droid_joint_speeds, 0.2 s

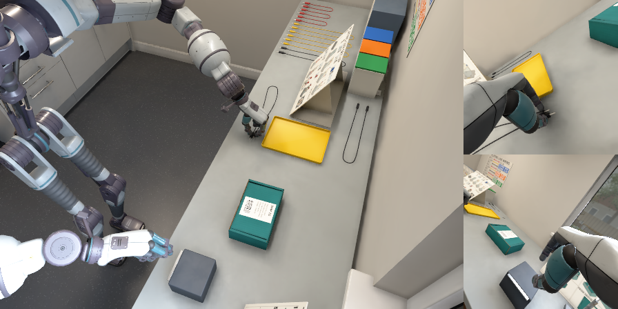R joints 82 75 -90 123 16 -24 64, 638 -250 979, 37 20 -91, 80 43 42, 23, tips 21 28 153, 22 88 154, 9 54 93. L joints 63 66 -72 99 38 -48 58, 681 428 803, -4 0 -100, -99 -14 4, 3, tips 22 -40 153, 24 -73 155, 9 -54 85. Torso joints 521. Base. Camera 971 -489 1878, -25 56 -79, 92 38 -1

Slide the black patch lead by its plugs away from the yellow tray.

[0.00, 0.00, 0.00, 0.00, 0.00, 0.00, 0.00, 0.81, 0.000, 0.000, 0.000, 0.000, 0.000, 0.000, 0.000, 0.000, 0.000, 0.00, 0.00, 0.00, 0.00, 0.00, 0.00, 0.00, 1.00, 0.000, 0.000, 0.000, 0.000, 0.000, 0.000, 0.000, 0.000, 0.000, 0.000, 0.000, 0.000, 0.00]
